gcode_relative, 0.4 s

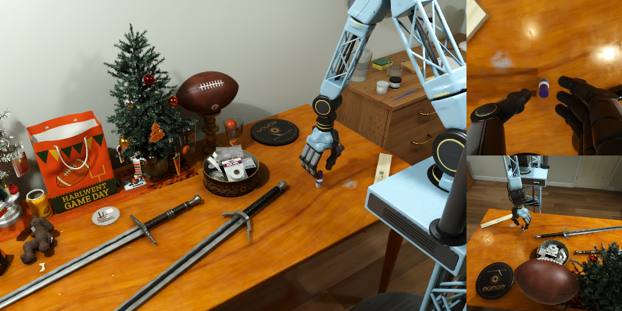R 529 71 90, 0 0 -100, 9 100 0, 47, tips 0 -37 176, 30 34 178, 0 34 178, -30 34 178. Camera -437 1012 1060, 71 -41 -57, -52 -85 -3

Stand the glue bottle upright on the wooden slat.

G91 G1 X0.4 Y0.2 Z-41.1 A0.0 B0.0 C0.0 S47.3
